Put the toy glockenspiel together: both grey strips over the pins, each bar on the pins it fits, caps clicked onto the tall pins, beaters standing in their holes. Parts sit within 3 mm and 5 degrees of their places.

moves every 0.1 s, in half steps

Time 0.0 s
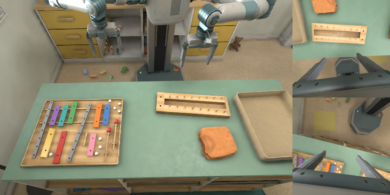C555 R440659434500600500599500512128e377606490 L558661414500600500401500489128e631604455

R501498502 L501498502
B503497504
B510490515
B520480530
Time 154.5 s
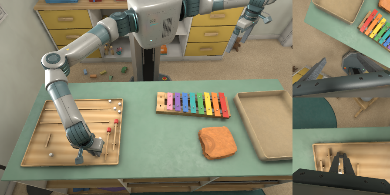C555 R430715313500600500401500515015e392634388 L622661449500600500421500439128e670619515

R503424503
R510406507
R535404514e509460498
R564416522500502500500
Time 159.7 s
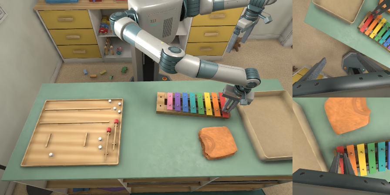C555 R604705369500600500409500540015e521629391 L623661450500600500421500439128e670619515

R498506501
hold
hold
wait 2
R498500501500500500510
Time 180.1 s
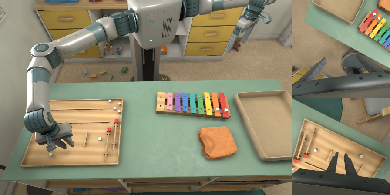C555 R400699318501600500405501470025e379631400 L622661449500600500421500439128e670619515

R364504466498492501500e516500482
R374516466498490501500e527502472
R390530471499492502500
R425542479
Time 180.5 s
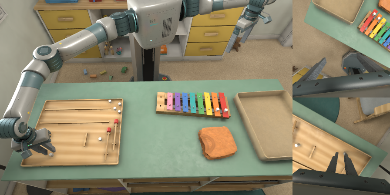C555 R376703311501600501407501464025e382631397 L622661450500600500421500439128e670619515

R460546489
R488534497
hold
hold
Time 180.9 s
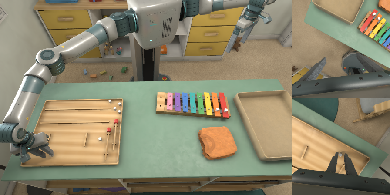C555 R373709310500600501407501464025e384634394 L622660449500600500421500439128e670619515

hold
hold
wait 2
R503496503
hold
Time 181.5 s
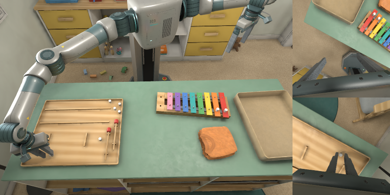C555 R373709310500600500407500464025e384634394 L622660449500600500421500439128e670619515

R503496503
hold
hold
R500512508
R499528512498498499500
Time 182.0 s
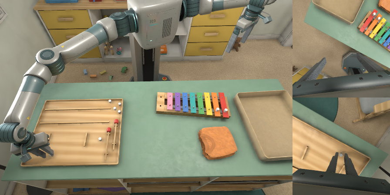C555 R373709310500600500407500464025e384634395 L622661449500600500421500439128e670619515

R496540513
R497540510
R500526506
hold
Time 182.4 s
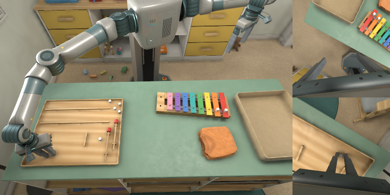C555 R372716312500600500407500463025e382637396 L622660449500600500421500439128e670619515

hold
R501496502
R499496502499500502484
hold
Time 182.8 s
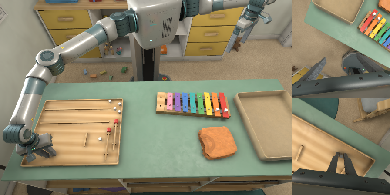C555 R372716312500600500407500463015e382637396 L622660450500600500421500439128e670619515

hold
hold
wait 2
R501476502
R503452503
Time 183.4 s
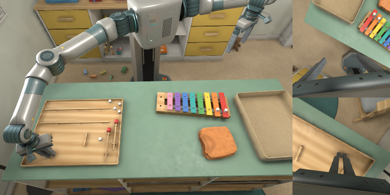C555 R372716312500600500407499463015e382637396 L622661449500600500421500439128e670619515

R507420504
R515402506
R544402515
R576416524
